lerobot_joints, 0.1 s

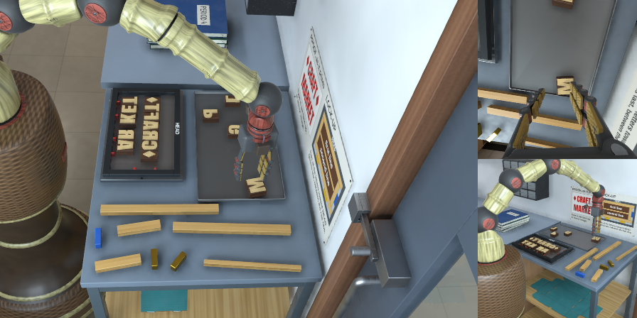R joints 14 42 20 60 0 58 63, 751 -176 86, -1 0 -100, 97 23 -1, 57. Torso joints 252. Base. Camera 573 -1047 1197, 10 63 -77, 99 -5 9
{"j1.pos": 13.7, "j2.pos": 42.2, "j3.pos": 20.2, "j4.pos": 60.2, "j5.pos": -0.1, "j6.pos": 57.8, "j7.pos": 63.2, "grip.pos": 43, "t1.pos": 252.5, "forward.pos": 0.0, "left.pos": 0.0, "turn_left.pos": 0.0}

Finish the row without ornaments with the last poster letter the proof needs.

{"j1.pos": 13.9, "j2.pos": 46.0, "j3.pos": 18.8, "j4.pos": 56.4, "j5.pos": -0.2, "j6.pos": 58.4, "j7.pos": 63.1, "grip.pos": 43, "t1.pos": 252.5, "forward.pos": 0.2, "left.pos": 0.0, "turn_left.pos": 0.0}
